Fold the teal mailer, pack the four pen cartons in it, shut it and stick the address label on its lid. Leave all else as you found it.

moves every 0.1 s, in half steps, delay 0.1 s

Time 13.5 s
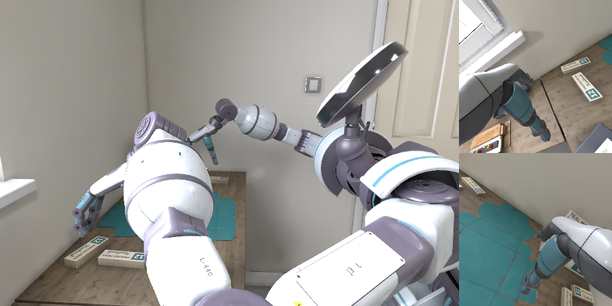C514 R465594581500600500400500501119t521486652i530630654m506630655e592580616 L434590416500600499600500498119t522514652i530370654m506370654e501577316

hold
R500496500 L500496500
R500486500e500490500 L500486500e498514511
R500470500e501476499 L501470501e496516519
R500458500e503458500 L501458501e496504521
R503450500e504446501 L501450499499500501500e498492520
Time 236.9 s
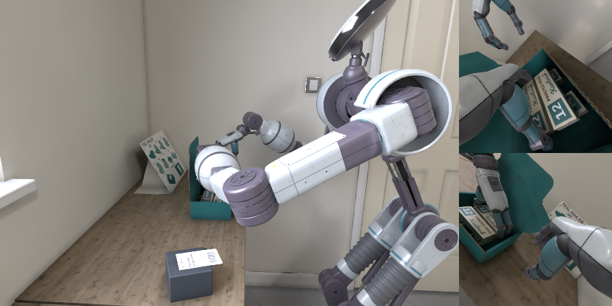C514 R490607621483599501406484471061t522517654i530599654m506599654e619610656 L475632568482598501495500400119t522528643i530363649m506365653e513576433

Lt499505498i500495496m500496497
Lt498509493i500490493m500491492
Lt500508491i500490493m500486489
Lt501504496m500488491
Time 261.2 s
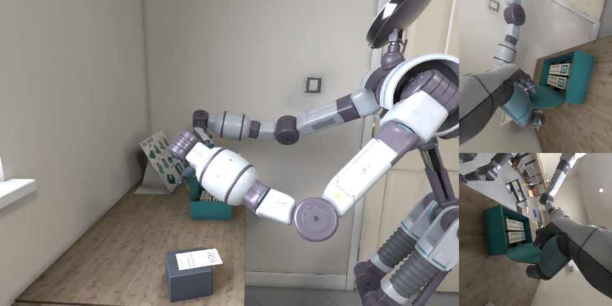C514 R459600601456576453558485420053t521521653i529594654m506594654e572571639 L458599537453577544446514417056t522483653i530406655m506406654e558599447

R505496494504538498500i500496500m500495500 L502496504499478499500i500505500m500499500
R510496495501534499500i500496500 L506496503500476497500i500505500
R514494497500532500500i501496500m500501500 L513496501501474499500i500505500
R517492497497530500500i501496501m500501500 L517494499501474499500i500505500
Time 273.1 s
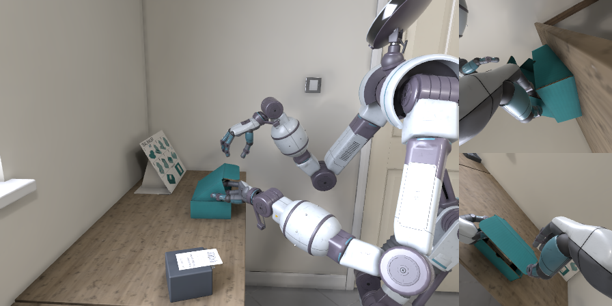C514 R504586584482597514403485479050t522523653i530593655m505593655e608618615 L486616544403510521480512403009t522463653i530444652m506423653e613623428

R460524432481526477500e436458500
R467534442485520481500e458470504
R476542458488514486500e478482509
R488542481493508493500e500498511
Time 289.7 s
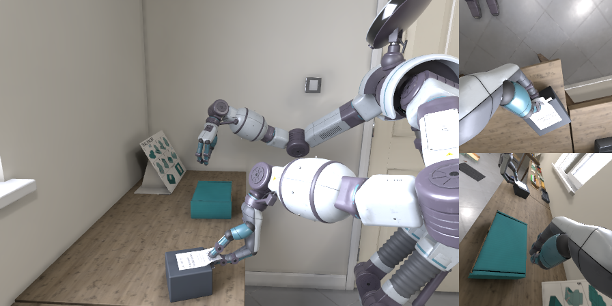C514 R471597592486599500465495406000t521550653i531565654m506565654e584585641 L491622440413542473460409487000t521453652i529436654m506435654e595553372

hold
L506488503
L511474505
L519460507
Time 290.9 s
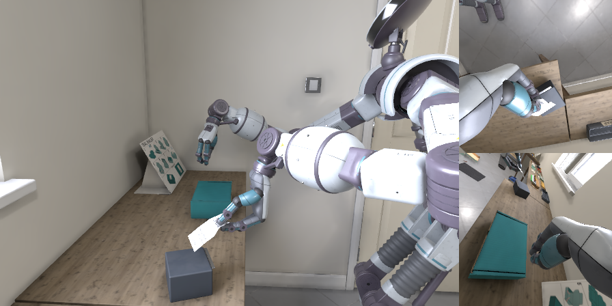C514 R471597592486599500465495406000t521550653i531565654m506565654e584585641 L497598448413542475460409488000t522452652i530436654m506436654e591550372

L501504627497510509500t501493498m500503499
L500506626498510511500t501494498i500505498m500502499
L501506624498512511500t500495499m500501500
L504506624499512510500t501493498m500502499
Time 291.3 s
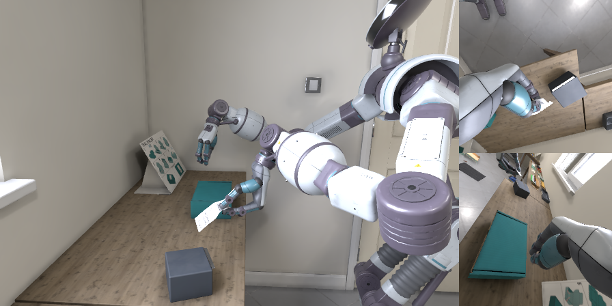C514 R471597592486599500465495406000t521550653i531565654m506565654e584585641 L497598470409537480464407491000t522452653i530436654m506436654e581565384

L502506626499510510500t501492497i500506498
L501508624499510510500t501494498i500504499
L501508624499510510500
Rt501503499i499497499 L502508623499510507500
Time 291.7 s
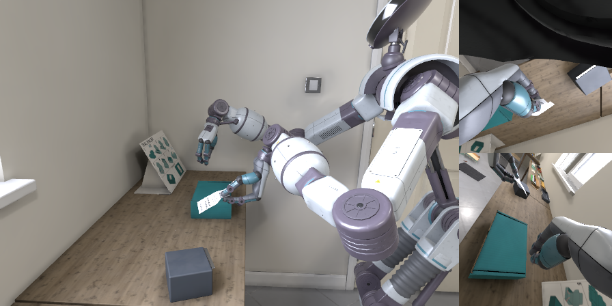C514 R471597592486599500465495406000t521550653i531565654m506565654e584585641 L497599495406530486470405494000t522452652i530436654m506436654e569579403

L504506624499510507500m500501499
L504506624499510507500
Rt501502499i500497499 L504508624500508508500t501492498i500505498m500502499
L504508622500508508500t501491497i499506497
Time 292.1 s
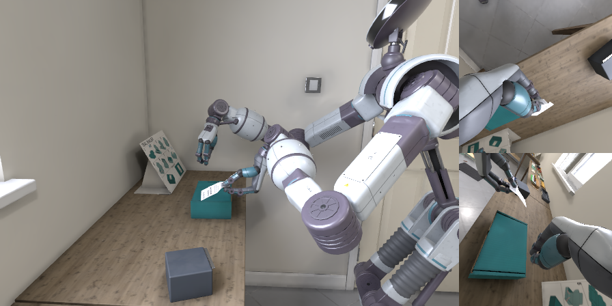C514 R471597592486599500465495406000t521551652i530565655m506565654e584585641 L497600521404525492475403497000t522452652i530436654m506436653e559588424

L504508622500508506500
L502508623500508506500t501491497i499506498m500503499
L502510623500508506500i500507498e481520611
L502516620499508504500
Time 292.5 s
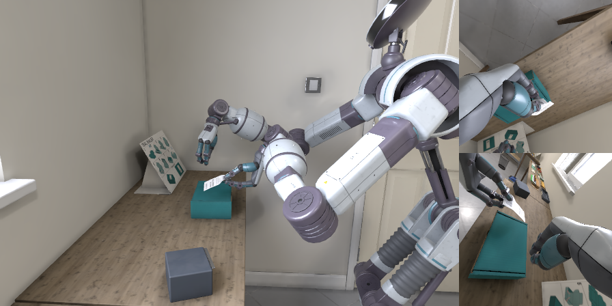C514 R471597592486599500465495406000t521550652i530565654m506565654e584585641 L498602549402520497480402499000t522452652i529436654m506436654e552594452

L501516613499506504500
L500514591500504503500
L499512565501504501500
L500508533
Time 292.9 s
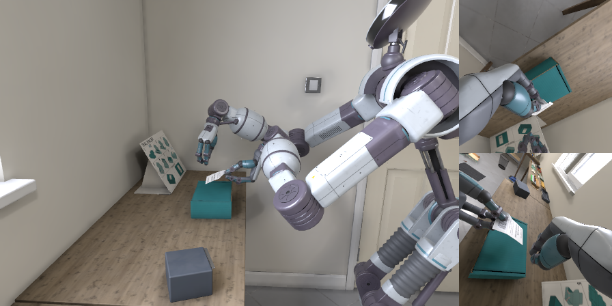C514 R471597592486599500465495406000t521550652i530565654m506565654e584585641 L498605570402518500482402500000t522452652i530436654m506436654e550595469

Lt501492498i500505498
Lt501494498i500504498m500502499
hold
hold
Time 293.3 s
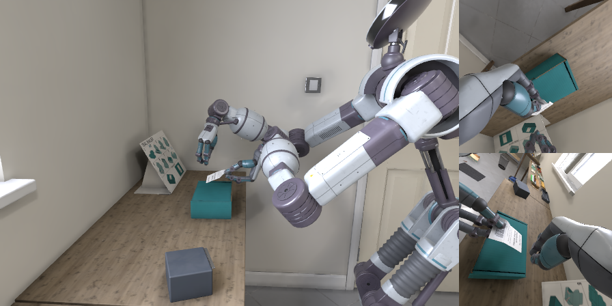C514 R471597592486599500465495406000t521550652i530565654m506565654e584585641 L498605572402517501483402500000t522452653i530436654m506436654e550595470

R500504494 L490504499496500499500
R500508489 L480508498493502496500
R498512482i500498500 L474510498491502495500
R498514479 L473512497491502495500
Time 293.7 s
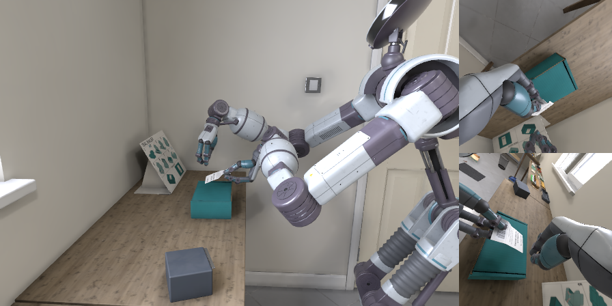C514 R471597591486599500465495406000t521550652i530565654m506565654e584585641 L496606572402519501481402502000t522452652i530436654m505436654e549594471

R498514476i500498499 L474514498490502496500
R498514476 L477516498491502497500
R498514476 L486518500494502497500
R498516476 L494520500498500496500
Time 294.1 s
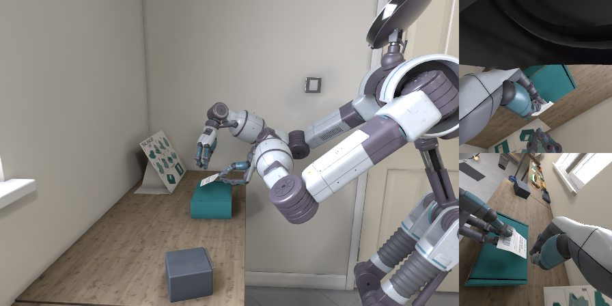C514 R470600586486599500465495406000t521550652i530565655m506565654e583587638 L491609572402521501479403509000t522452652i530436654m505436654e548593471

R498516476 L500516500
R498516476 L503508500501500496500
R498516476 L503504500
R498516476 L501504501500500494500
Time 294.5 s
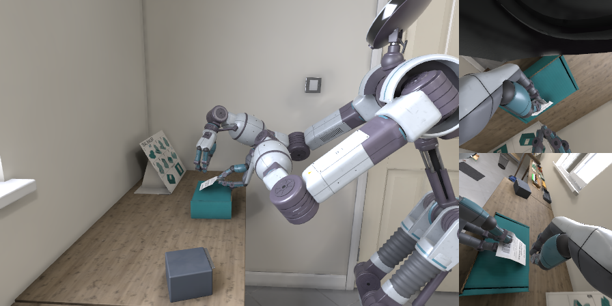C514 R470603581486599500465495406000t521550652i530565654m506565654e583588636 L490612572403524501476403509000t522452652i530436654m506437654e548593472

R498516479 L500506500
R498516482 L500506500498500496500t500492498i499506498
R498518484 L500506500498500496500t500491497
R498520487 L501506501498500496500t501490497i499507498
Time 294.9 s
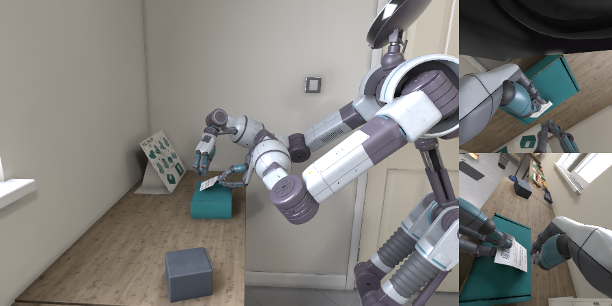C514 R470607577486599500465495406000t521550652i530565654m506565654e583590633 L490613572404527501473404510000t522452653i530436654m506439653e548593472

R498522493 L503506500500500497500
R498522496 L503508500500500497500
R499522499 L503508500500500497500
R499522499 L503508500498500496500
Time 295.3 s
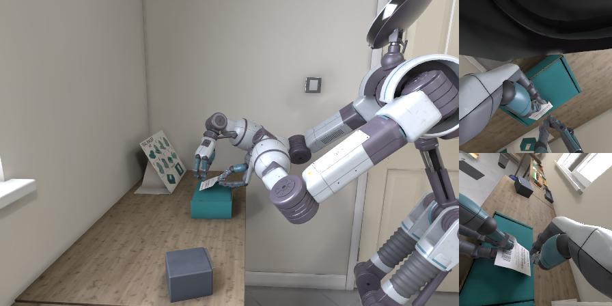C514 R469611575486599500465495406000t521550652i530565654m506565654e583591632 L491613572405530501470405509000t522452653i530436655m506439653e548593472

R499522501 L503510500498500496500
R499520501 L501510501498500496500
R499518501 L503510500500500497500
R500514500 L504510501500500497500t501489497i500508497m500497501
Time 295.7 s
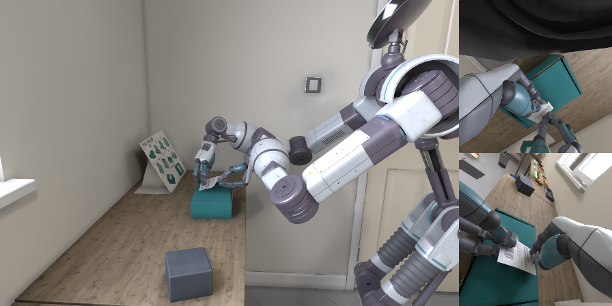C514 R469615575486599500465495406000t521550652i530565654m506565654e584593631 L491614572406533501467406509000t522452653i530436655m506440653e548593473

R500512500 L504512501500502497500
R499510501 L504512501497502497500
R499510501 L503512500497500497500
R497508500 L503512500497500497500
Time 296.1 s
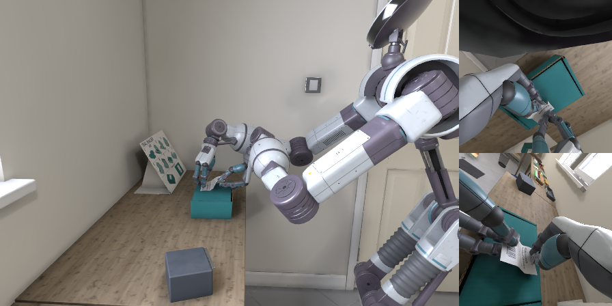C514 R470617575486599500465495406000t521550652i530565654m506565654e585594631 L491614572407536502464407509000t522452653i530436654m506441653e548593473

R497510500 L504514501499500499500
R499512501t502514495i499490496m500496498 L506514500499500499500
Rt503526489i498481492m500492496 Li499506497m500499499
Rt505531485i498477489m501490495
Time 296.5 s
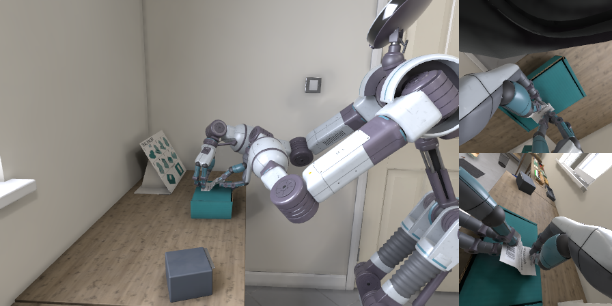C514 R469618575486599500465495406000t521552652i530565654m506564654e585594631 L491615572408539501461408509000t522453653i530437654m506441653e548593473

R499506501t505527487i500479490m501492496
Rt506527487i502478490
Rt506529486i501477489
Ri504476489 L501510501t501494498i500503499m500499500
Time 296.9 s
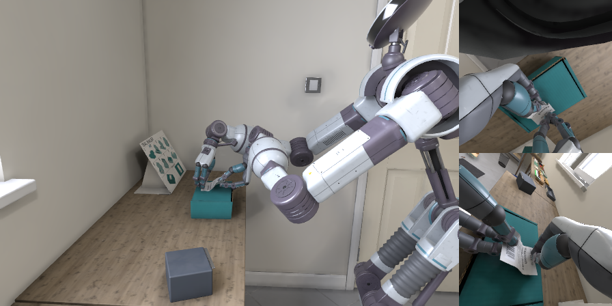C514 R470619575486599500465495406000t518554651i525566654m506563653e585594631 L491615572408540501460409509000t521453653i530436654m506441653e548594474

L501508501t500501500i500501500m500500501
Ri501475488m500492495 L500504500i500499500m500499500
L500500500
L499496499t500500499i500499500m500498500
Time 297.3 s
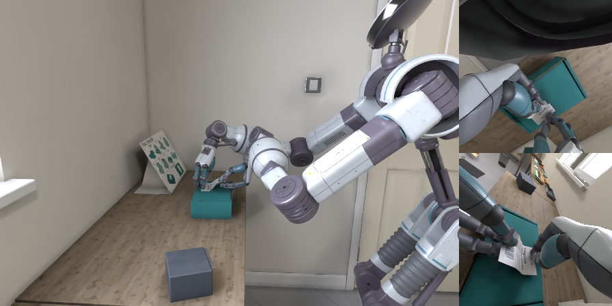C514 R469619575486599500465495406000t520555651i529565655m506563653e585594631 L492615572408540501461409509000t522455653i530436654m506441653e548594474

L500496500t500501500i500499500m500498500
L500496500t500505500i500494500m500494500
Ri498477489 Lt500508500i500488500m500483502
Li500488500m500481501
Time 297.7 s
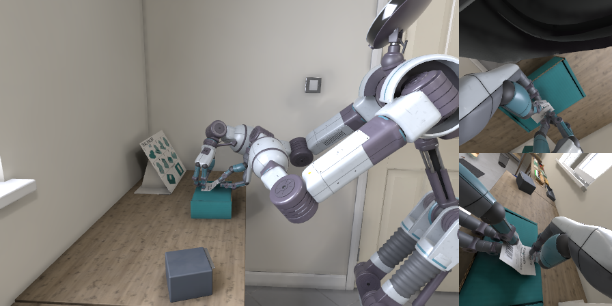C514 R469619575486599500465495406000t520556651i531564654m505562652e585594631 L492614572408539501462408510002t522457653i530432654m506437653e548593474

Lt500503500i500494500m500481501
Lt500499500m500483501
Lm500484502
Lm499484503
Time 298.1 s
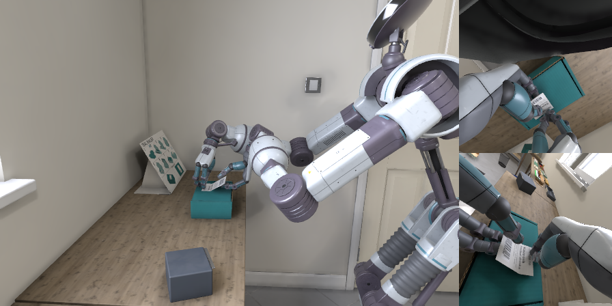C514 R470619575486599500465495406000t519556651i529565655m505562652e585594631 L491613572408539501461408509016t521462653i530423654m506429651e548593474

L506514500499502501500m499484504
Rt505524488i500479490m501494497 L520514497497508503500m499483504
Rt504517492i500484493m501497498 L535512498497512503500m499483504
Rt503510496i502489496m501499500 L547510497497516503500m499484504
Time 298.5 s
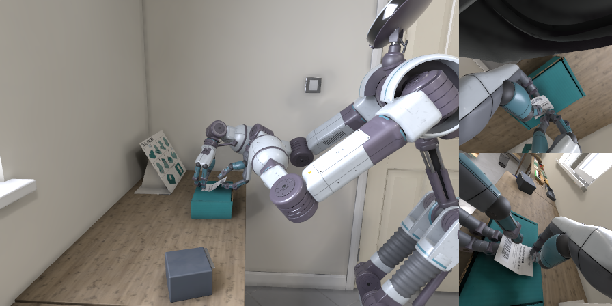C514 R470619575486599500465495406000t519555651i528565654m505562652e585594631 L492612572408540503460409509016t522461653i530423654m506425652e548593473

R501504501t503504498i504494498m500501501 L548506496497516503500
R511506500t501496501i501500500m500503502 L548502490497518503500m499486504
R521506501t500495500m499503501 L546494477499520501500m500492503
R533506500i500501500 L541478451499524501500m500500501
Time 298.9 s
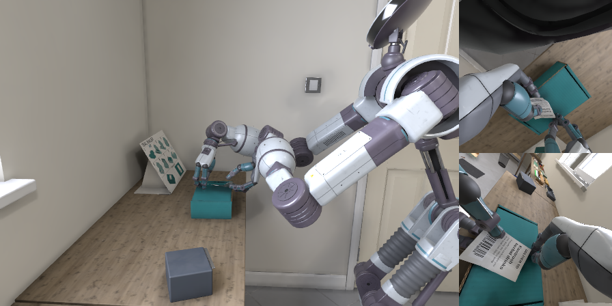C514 R471619575486599500465495407000t520552651i531564655m505564654e587595632 L503613571409539514463408515023t522461653i530423654m505410656e550595465

R535508500m500501500 L537468422500528500500m500505500e511486392
R537508499t501508498i499495499m501497499 L534464408500530500500m500508499e516478375
R537508499t503521492i499487495m501493497 L533466410500530500500m501509499e518472376
R535508500t505530486i499481490m501489494 L526472428500524500500m501508498e515472399
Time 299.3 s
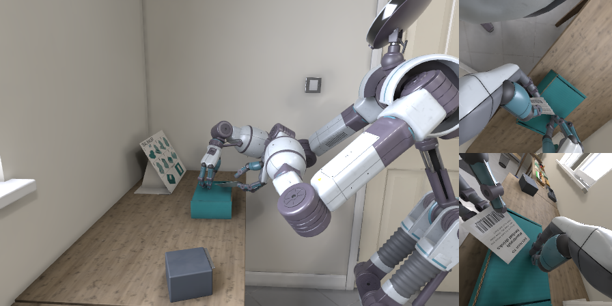C514 R476619575486599500465495407000t520551651i531564654m505566654e591597634 L510607559412539529466408521021t522461653i530423654m505414657e552592449

R535508500t504521491i499486493m501493497 L518480451500516500500m501507498
R534506502t504512494i501491496m501497498 L508490477500508500500m500505498
R534506502t504505498i506495499m501499500 Lm500504499
R535508500t501496501i500501501m500501501
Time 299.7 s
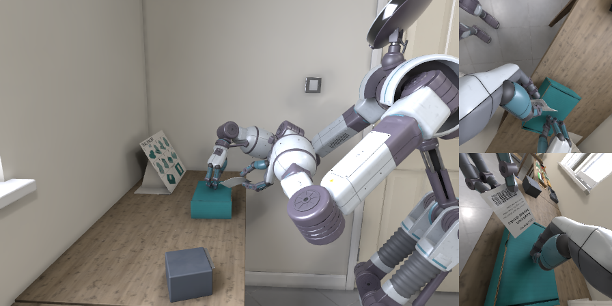C514 R484620575486599500465495406000t519556649i532562654m505564653e597600637 L514603549417538540470408525017t522461653i530423654m506424654e554588433

R535508500t500493501i500504502m499502501
R534508499 L500500500
R530508501m500501500
Rt502507498i500497498m501498498
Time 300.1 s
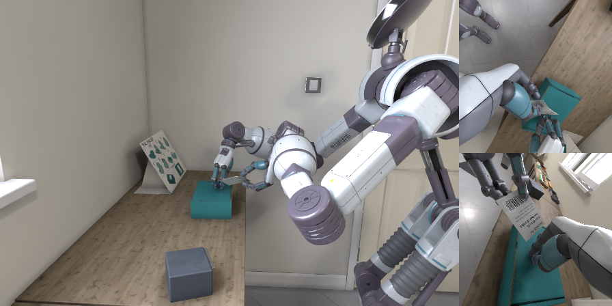C514 R491619575486599500465495407000t519549650i532564655m505566654e602602640 L514603549417538540469408525016t522460653i530423654m506425654e554588433

Rt504522493i499487494m501493497 Lm500499500
R501508499t505532486i498479489m501490494
Rt504524490i498484492m501492496
Rt503515494i499489495m501495498
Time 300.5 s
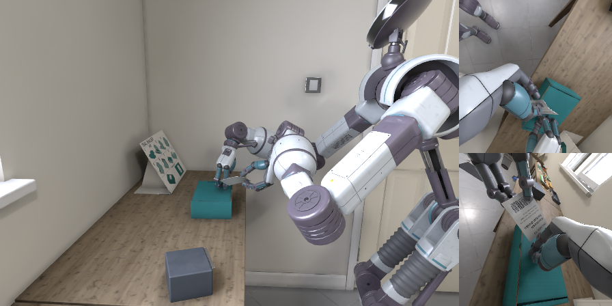C514 R492620575486599500465495406000t519556649i531562654m505564653e603602640 L514603549417538540469408525016t522460653i530423654m506425654e554588433

Rt504507497i502493497m500498499 Lm499499500
Rt501497500i497504502m500499500
Rt501490503i499507504m500502501 L497502500
Rt501491502i500507503m500502501
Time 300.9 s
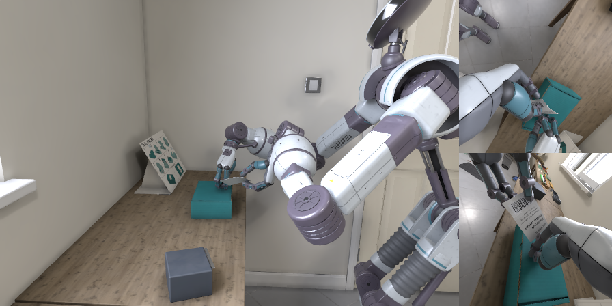C514 R493620575486599500465495406000t518557648i532559653m505565654e603602640 L514603549417538540470408525016t522460653i530423654m505424654e554588433

Rt501492502i501507503 Lm500500501
hold
hold
Rm500499500 Lm501500500
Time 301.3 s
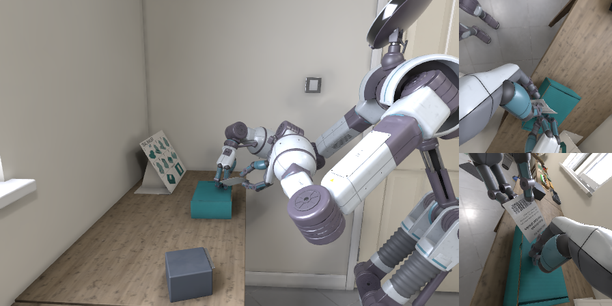C514 R493620575486599500465495406000t517550649i532560654m505567655e603602640 L514603549417538540469408525017t522460653i530423654m505423655e554588433

Rt502502499i501505501m501498499
Rt503515495i500496498m501494497
Rt504523490i500491494m501491495
Rt503514495i500495498m500495498 Lm500500499
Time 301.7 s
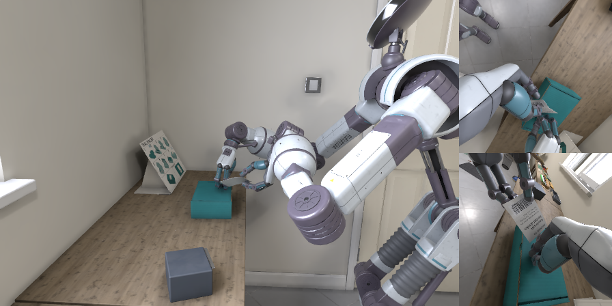C514 R492620575486599500465495406000t518551649i532560653m505565654e603602640 L514603549417538540469408525017t522460653i530423654m506423655e554588433

Rt502504498i499500500m500498499
R500500503t500495502i499507503m501500500
R490490507t500484503i500511504m500501501
R479474513t500487503
